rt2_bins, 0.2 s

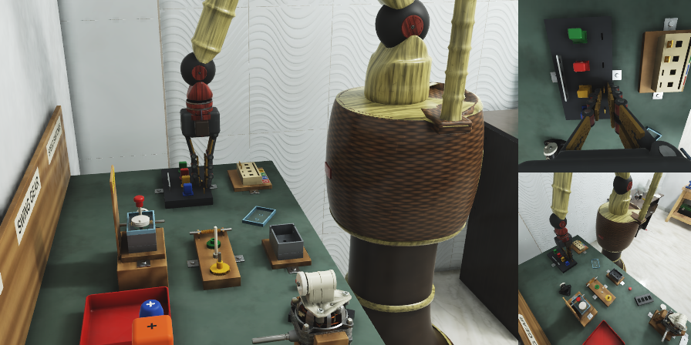R 533 23 43, 0 0 -100, -100 -8 0, 12. Camera 558 1353 605, -12 -92 -38, -99 13 0

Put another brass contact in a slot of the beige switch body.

0 128 128 128 128 128 128 255
